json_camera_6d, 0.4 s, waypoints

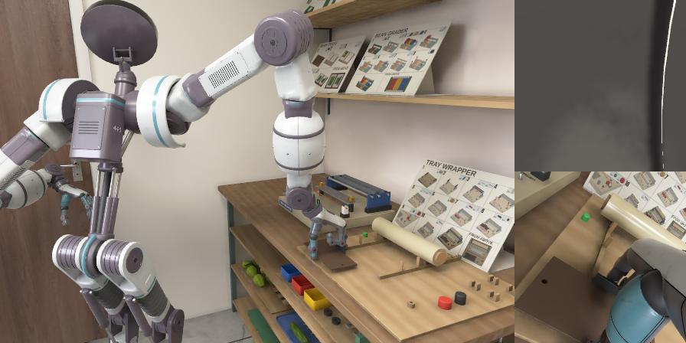R 235 261 1206, 2 97 24, 95 -9 29, 56, tips 21 5 153, 21 109 154, 9 54 85. L -760 203 1564, 19 96 -20, -98 20 7, 93, tips 21 -1 153, 30 -115 154, 6 -115 154. Base. Camera 1397, -2 -97 -24
{"right": {"position": [0.235, 0.261, 1.206], "rotation": [-0.304, -0.223, 0.926, 0.953, -0.093, 0.290], "gripper": 0.056, "thumb": [0.021, 0.005, 0.153], "index": [0.021, 0.109, 0.154], "middle": [0.009, 0.054, 0.085]}, "left": {"position": [-0.760, 0.203, 1.564], "rotation": [-0.110, -0.187, -0.976, -0.976, 0.205, 0.071], "gripper": 0.093, "thumb": [0.021, -0.001, 0.153], "index": [0.030, -0.115, 0.154], "middle": [0.006, -0.115, 0.154]}, "base": [0.000, 0.000, 0.000]}

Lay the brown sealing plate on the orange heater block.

{"right": {"position": [0.234, 0.250, 1.204], "rotation": [-0.304, -0.221, 0.927, 0.952, -0.102, 0.288], "gripper": 0.041, "thumb": [0.022, 0.037, 0.151], "index": [0.024, 0.077, 0.151], "middle": [0.009, 0.054, 0.080]}, "left": {"position": [-0.761, 0.203, 1.564], "rotation": [-0.110, -0.186, -0.976, -0.976, 0.205, 0.071], "gripper": 0.092, "thumb": [0.022, -0.002, 0.153], "index": [0.030, -0.115, 0.154], "middle": [0.006, -0.115, 0.154]}, "base": [0.000, 0.000, 0.000]}
